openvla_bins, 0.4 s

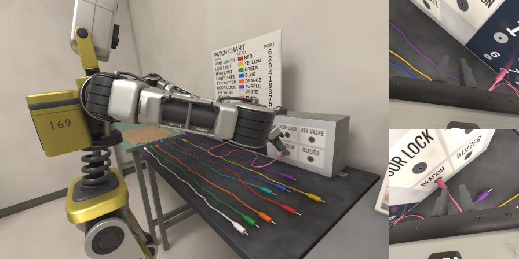R 333 77 689, 66 71 25, 9 25 -96, 23. L 96 6 1022, 39 62 68, 85 4 -52, 22. Base. Camera 371, -12 -96 -26

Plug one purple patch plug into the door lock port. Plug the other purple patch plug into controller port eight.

122 132 108 135 186 143 52 87 119 193 121 70 112 51 128 128 128
